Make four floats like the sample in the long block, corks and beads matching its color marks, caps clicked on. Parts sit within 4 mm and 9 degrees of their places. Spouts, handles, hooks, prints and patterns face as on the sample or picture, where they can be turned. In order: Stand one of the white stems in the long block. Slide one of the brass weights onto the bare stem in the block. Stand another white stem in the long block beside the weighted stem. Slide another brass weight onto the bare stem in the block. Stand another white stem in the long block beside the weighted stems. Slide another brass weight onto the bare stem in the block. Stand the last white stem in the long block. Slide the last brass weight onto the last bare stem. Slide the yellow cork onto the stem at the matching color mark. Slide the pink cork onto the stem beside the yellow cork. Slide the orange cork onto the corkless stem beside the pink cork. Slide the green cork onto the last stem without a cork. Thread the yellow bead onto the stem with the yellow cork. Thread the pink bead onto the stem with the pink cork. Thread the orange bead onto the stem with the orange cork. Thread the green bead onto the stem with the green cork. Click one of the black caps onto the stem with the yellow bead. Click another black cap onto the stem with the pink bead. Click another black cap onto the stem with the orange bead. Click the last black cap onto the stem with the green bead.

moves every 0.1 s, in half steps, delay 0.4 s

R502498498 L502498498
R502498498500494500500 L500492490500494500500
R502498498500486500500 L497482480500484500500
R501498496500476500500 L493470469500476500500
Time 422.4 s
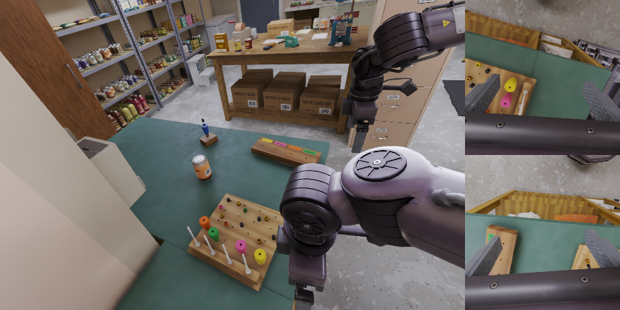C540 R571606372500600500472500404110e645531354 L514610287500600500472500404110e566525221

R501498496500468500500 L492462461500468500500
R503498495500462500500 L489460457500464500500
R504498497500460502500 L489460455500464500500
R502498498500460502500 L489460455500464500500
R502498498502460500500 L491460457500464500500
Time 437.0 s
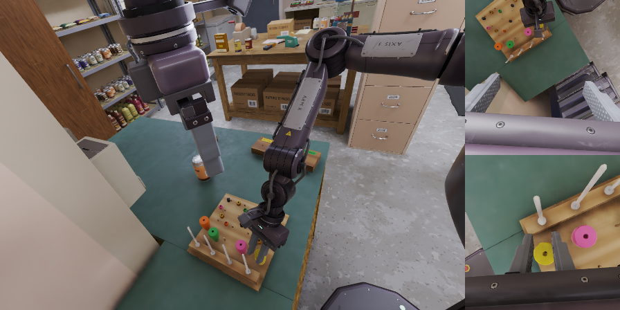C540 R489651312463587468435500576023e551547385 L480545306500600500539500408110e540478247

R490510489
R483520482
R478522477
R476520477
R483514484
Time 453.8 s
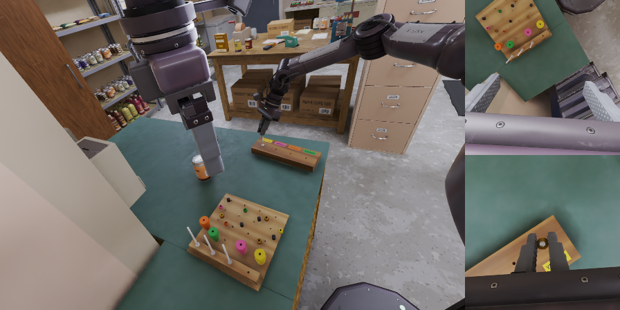C540 R508644445455587479457500590014e593550411 L480545307500600500539500408110e540478246

R501506496
R501500496500500500500
hold
hold
hold
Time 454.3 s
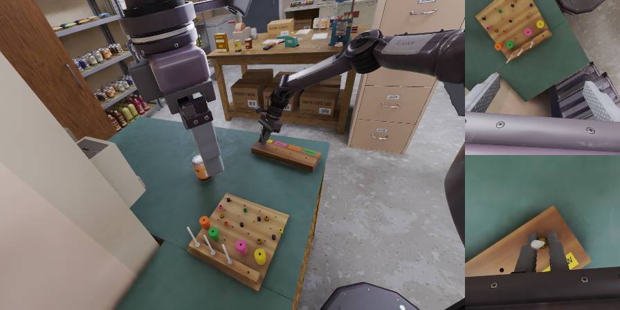C540 R508657445455587479458500591014e588558409 L480545307500600500539500408110e540478246

hold
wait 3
R503496495
hold
hold
hold
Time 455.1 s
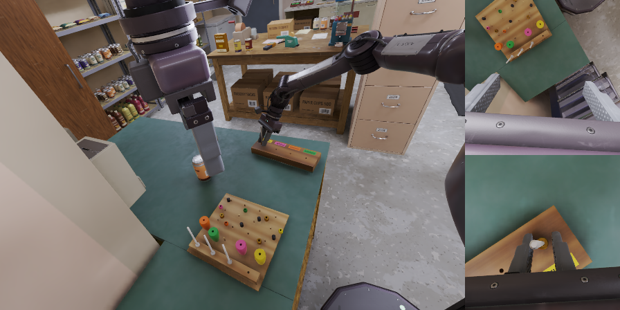C540 R508657445455587479458500591024e588559409 L480545307500600500539500408110e540478246

R523492503
R542486508
R550480498
R545480479500498500500
R522480448500496500500
R495484418500496500500e531482505
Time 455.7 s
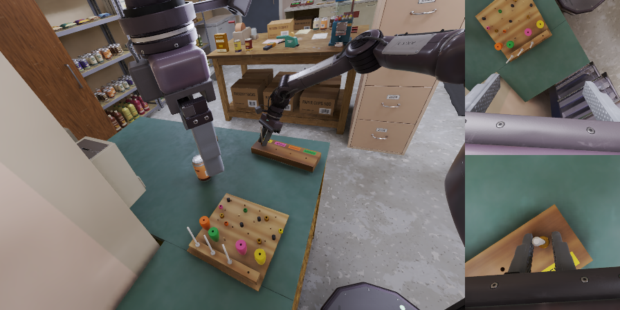C540 R509657446455587479458500591024e590558409 L480545307500600500539500408110e540478246

R476488400500496500500e515486504
R468490396500496500500
R463490394500496500500
R466492396500496500500
R466492396500496500500
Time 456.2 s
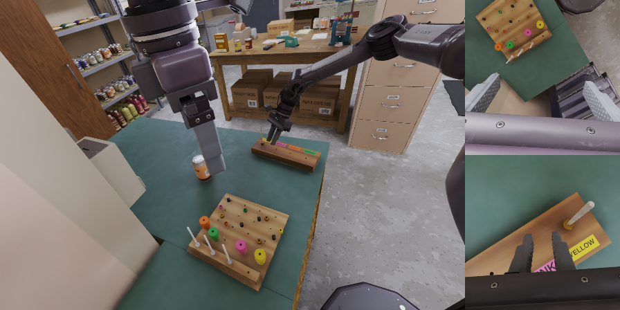C540 R517652437455587478456500590024e604552413 L481545307500600500539500408110e540478246

R465490394500496500500
R465490392500496500500
R465490394500496500500e457502495
R465492394500496500500e452498491
R464492396500496500500e446504488
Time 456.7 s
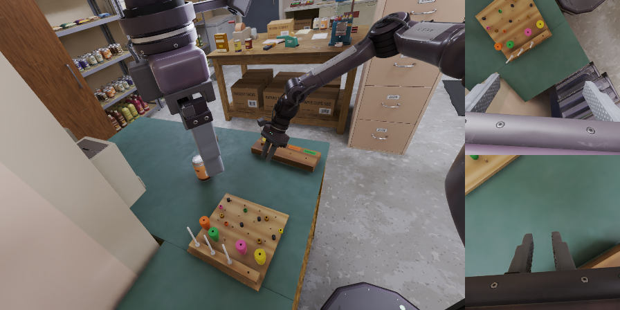C540 R507650408456587477453500588024e603551413 L480545307500600500539500408110e540478247

R463490394500496500500e441508485
R465492394500496500500e438504481
R466490396500496502500
R465490394500494502500
R465492394
